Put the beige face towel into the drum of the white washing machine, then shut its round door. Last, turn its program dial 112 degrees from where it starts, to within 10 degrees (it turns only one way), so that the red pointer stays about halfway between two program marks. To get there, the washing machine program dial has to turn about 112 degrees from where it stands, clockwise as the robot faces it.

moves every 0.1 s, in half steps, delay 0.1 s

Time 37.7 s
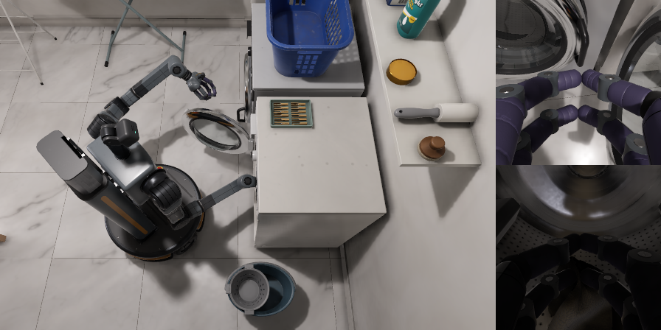C566 R557971428594535506507500400000t522496676i522509677m478511676r478489676e405939369 L446912547567573486485495401004t522514674i522490673m478489674r478511674e312908519

R502492501t500485499i500509497m500507498r500493498 Li500495501
R500490500t500478500i500524499m500521499r500479499
R496488501i500525502m500524501r500476501
R485488500t500483501i500518502m500518501r500482501
R473486500m500507500r500493500
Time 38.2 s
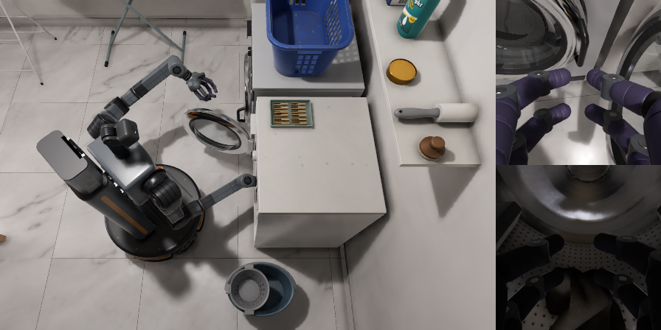C566 R557969428594535506507500400035t522475676i522529676m478530676r478470676e405939369 L446912547567573486485495401016t522517676i522482676m478483676r478517676e312908519

R456478499499500502500m500501500r500499500
R442472497499500504500m500499500r500501500
R426464496499500504500
R413460497499500504500e428484476
R407460495499500504500e427480472
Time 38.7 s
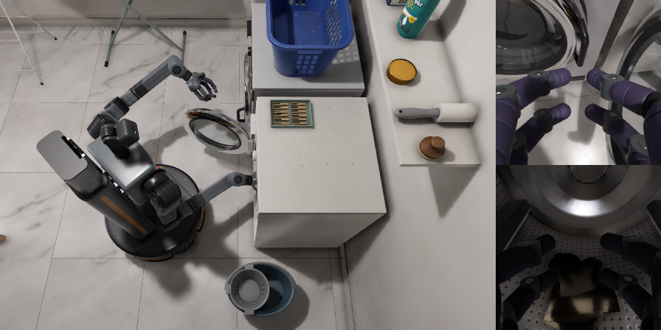C566 R541962428593537507507500400047t522467676i522533676m478533676r478467676e393937367 L446912547567573486485495401016t522517676i522482676m478483676r478517676e312908519

R407462495500498506500e435478459
R407464495500496508500e441474453
R408464493499492510500e452472439
R406466492499490510500e450466439
R408470493497490511500e447462448
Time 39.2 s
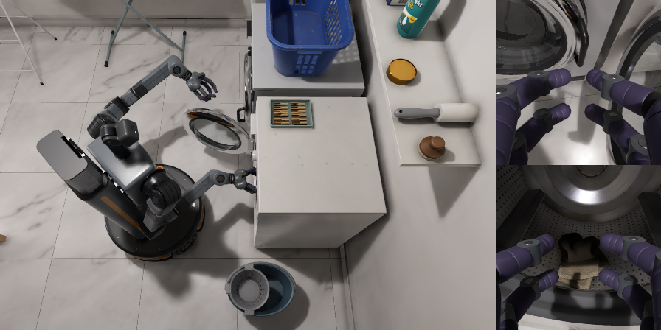C566 R515952426589544511512500401047t522467676i522533676m478533676r478467676e375931354 L446912547567573486485495401016t522517676i522482676m478483676r478517676e312908519

R416472495497492511500e450460460
R426476494499494510500e456462466
R441482495500494508500e469468465
R455488497e489478461
R477494499499498502500
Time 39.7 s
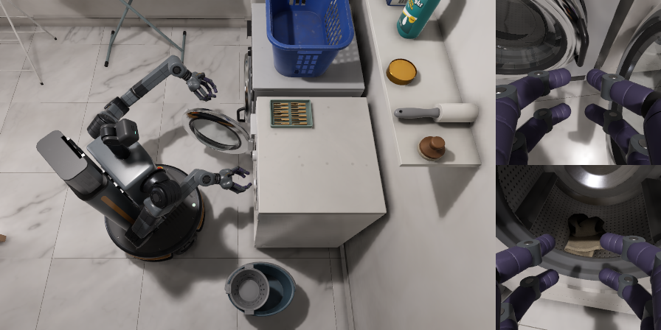C566 R495945425584552516519500402047t522467676i522533676m478533676r478467676e363920343 L446912547567573486485495401016t522517676i522482676m478483676r478517676e312908519

R494500500 L500500500
hold
hold
R490504478499504502500 L494500484
R479510452499508502500 L487500467499498502500
R473516425501514502500e455446463 L480500450
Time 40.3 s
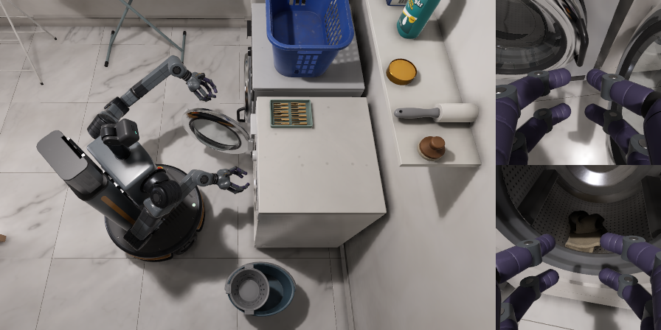C566 R492945423583553515518500402047t522467676i522533676m478533676r478467676e361918339 L445912546567573486485495401016t522517676i522482676m478482676r478517676e311909519

R475520405501518504500e453436461 L475498438498500501500
R481520396501518504500e454434467 L469500422497500503500
R488520394499518504500e459438477 L465500410497498503500
R497520393498520506500e465450483 L462502399497498503500
R503518392500520506500e474458490 L462500399497498503500
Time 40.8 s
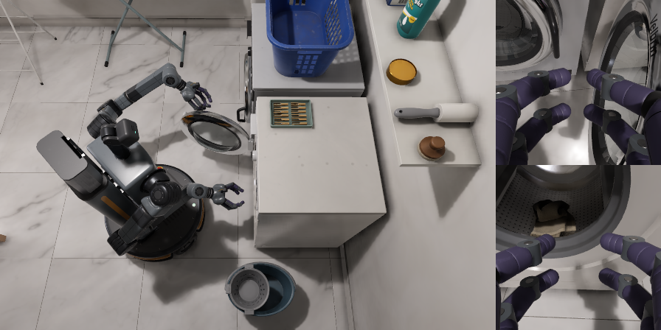C566 R487950398583556504504501400047t522467676i522533676m478533676r478467676e349901330 L437912527566574486487493401016t522518676i522482676m478482676r478517676e301910515

R507518394501520504500e480466492 L464500397e463504476
R511518395499520504500e487476494 L469500396497500503500e473506479
R517518394498520506500e489488503 L478500393496498505500e486506485
R522516394498518506500e488500519 L486500393496498505500e501508490
R523516396499518504500e496508513 L493498391e517516493
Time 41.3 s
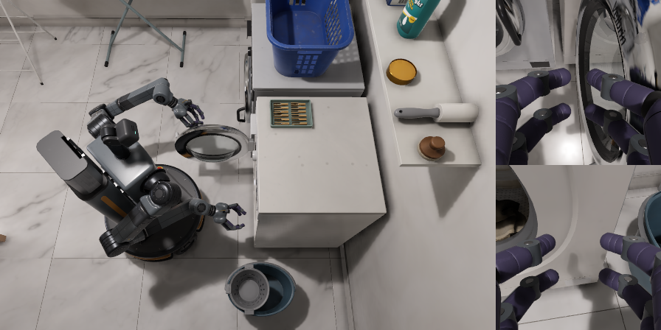C566 R489955368579560489486501401047t522467676i522533676m478533676r478467676e345893327 L428912499564575486489491401016t522518676i522482676m478482676r478517676e292911509

R522516398501520504500e503516509 L500500391497500503500e533522495
R523514409501518504500 L510500392497498503500e552528495
R521512425499514504500e512522508 L519500397497498503500e567534491
R516508448497510503500e509522513 L521498410496498501500e567534487
R509504469499508502500e506514506 L520498427496496499500e554514502
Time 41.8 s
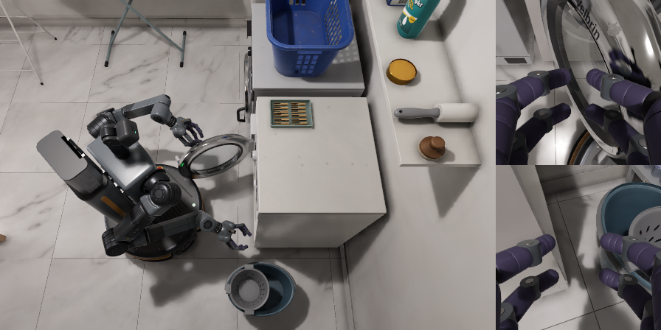C566 R495960341574563478471501404047t522467676i522533676m478533676r478467676e345895329 L430913469562577486492488401016t522517676i522482676m478482676r478518676e302917507

R506502479500506500500e507508498 L522498434497494497500e549480540
R505502485 L531500426495492496500e564482538
L543502415494490494500e582514498
L553500407492488491500e597526475
L561500408492486491500e609510485
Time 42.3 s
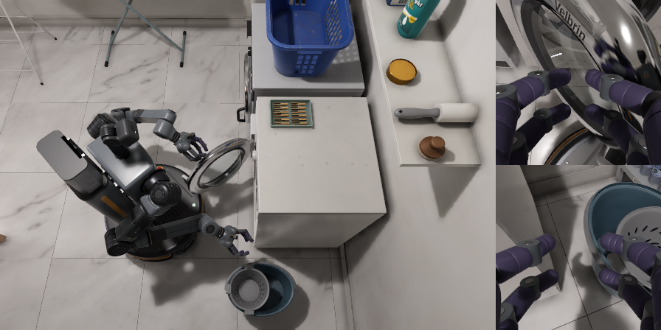C566 R497960336573564475467500406047t522467676i522533676m478533676r478467676e347897329 L438913448566574487499485401014t522515675i522482676m478482676r478518676e320919510

L568500414494486492500t500503500e619486501
L572500420494488492500t500501500e624468506
L579500426494488492500e622456505
L585500434494488492500e619446501
L584500444494490492500e611436500
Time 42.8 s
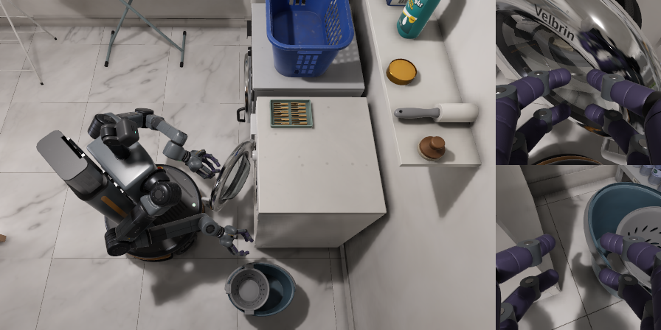C566 R497960336573564475467500406047t522467676i522533676m478533676r478467676e347897329 L457913425573568493510479403016t522517676i522482676m478482676r478518676e353914508

L581500453494490494500e600428501
L574500464e584426500
L564498474e567430499
L553498483e545454495
L544498486e529480488
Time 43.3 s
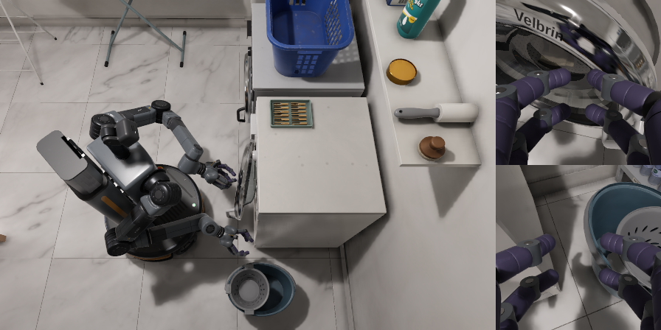C566 R497960336573564475467500406047t522467676i522533676m478533676r478467676e347897329 L478913413576565496516476404016t522518676i522482676m478482676r478518676e379896507

L535500490
R500500500 L531498495e517484493
L528498496e519472499
L530498499e518472501
L529500500e514482496
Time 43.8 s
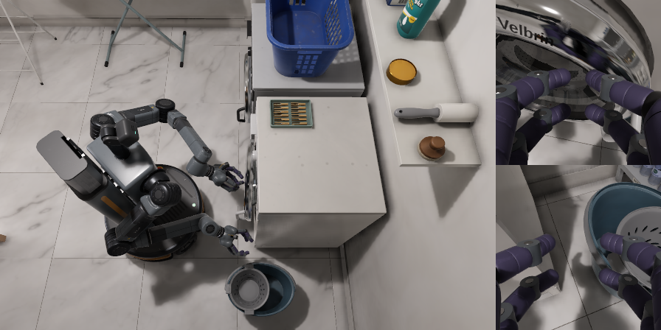C566 R497960336573564475467500406047t522467676i522533676m478533676r478467676e347897329 L487913410576565495516475404014t521515675i522482676m478482676r478518676e386890504

L530500503t502506503
L532502505t502509504
L533502508t502511505
L533502510t503513506
Lt503515507
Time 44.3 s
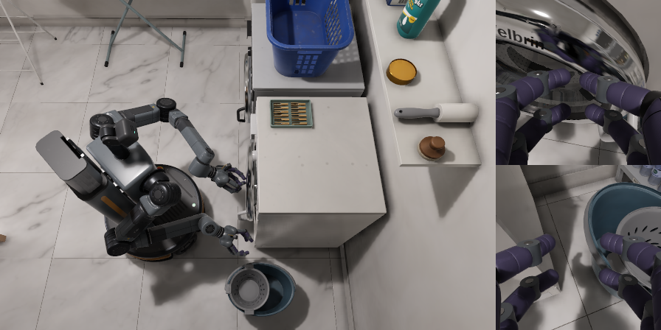C566 R497960336573563475467500406047t522467676i522533676m478533676r478467676e347897329 L490912408576565495515475404008t520510672i522482676m478482676r478518676e388887503

Lt503516507
Lt504517507
Lt504518507
Lt505519507
Lt505520507
R501504498 Lt505521507
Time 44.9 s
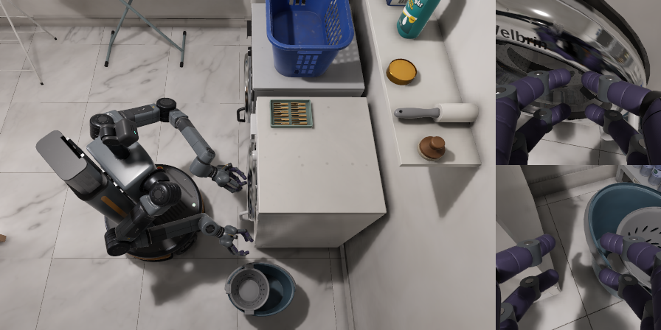C566 R497960336573563475467500406047t522467676i522533676m478533676r478467676e347897329 L490912408576565495515475404011t521512674i522482676m478482676r478518676e388887503

Lt506522507
Lt506523507
Lt506524507
Lt505525507
L519494506501498496500t505532506i500494500m500494500r500506500
L506484506505498489500t505543504i500486500m500485500r500515500
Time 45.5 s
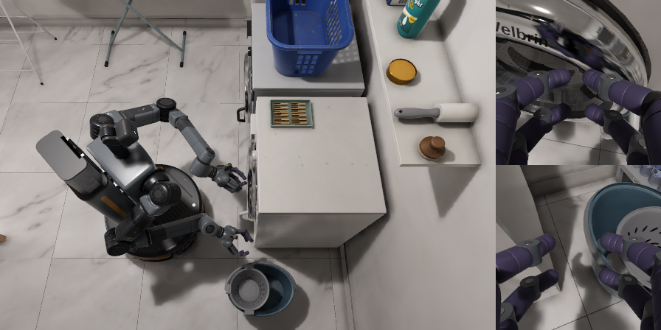C566 R497960336573563475467500406047t522467676i522533676m478533676r478467676e347897329 L490913409576565495515475404012t522514674i522482676m478482676r478518676e388888503

L490470505510500482500t504547502i500482500m500482500r500518500e506458521
L474460505513502477500t503543499e514420531
L462458507518502476500t499510498e512406535
L458448514518504474500t496482500e508396530
L465442519517504472500t496476500e501392530
